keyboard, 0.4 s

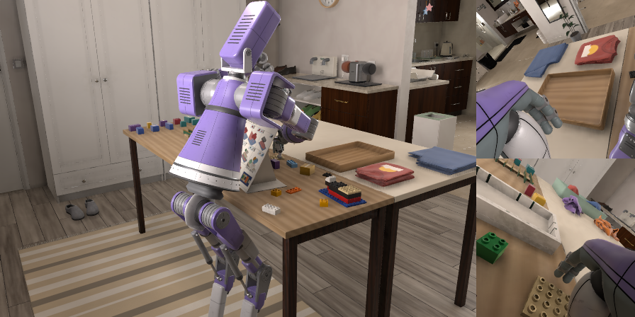R 185 680 2193, -3 97 22, -12 -23 97, 66, tips 16 16 107, 21 97 126, 4 97 125, -10 41 66. L 203 385 2238, 0 100 0, -97 0 24, 46, tips 15 -17 124, 23 -78 125, 6 -78 125, -10 -41 66. Base. Camera 1498, -1 30 95, 100 3 0

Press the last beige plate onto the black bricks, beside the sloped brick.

R> f12 x1
